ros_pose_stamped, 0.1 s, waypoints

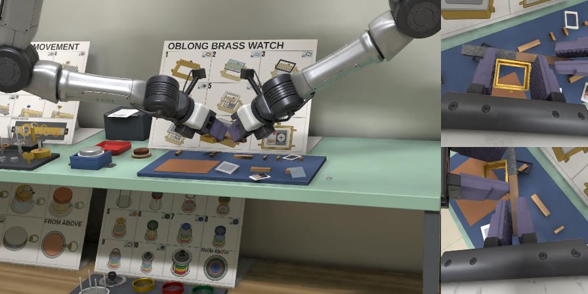R 270 -47 938, 39 72 -57, 89 -46 2, 11. L 282 19 937, 70 -40 -59, -50 -86 0, 45. Base. Camera -1285 -562 1331, 91 33 -25, 33 -94 -5
right_pose: {position: {x: 0.2695, y: -0.0467, z: 0.9377}, orientation: {x: -0.756, y: -0.463, z: -0.399, w: 0.233}}
right_gripper: {position: 0.0110}
left_pose: {position: {x: 0.2819, y: 0.0192, z: 0.9367}, orientation: {x: 0.860, y: -0.234, z: 0.438, w: 0.116}}
left_gripper: {position: 0.0448}
base: {forward: 0.0000, left: 0.0000, turn_left: 0.000}

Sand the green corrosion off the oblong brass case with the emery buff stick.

right_pose: {position: {x: 0.2377, y: -0.1006, z: 0.9373}, orientation: {x: -0.756, y: -0.467, z: -0.393, w: 0.236}}
right_gripper: {position: 0.0000}
left_pose: {position: {x: 0.2817, y: 0.0179, z: 0.9370}, orientation: {x: 0.859, y: -0.234, z: 0.440, w: 0.117}}
left_gripper: {position: 0.0350}
base: {forward: 0.0001, left: -0.0001, turn_left: 0.000}
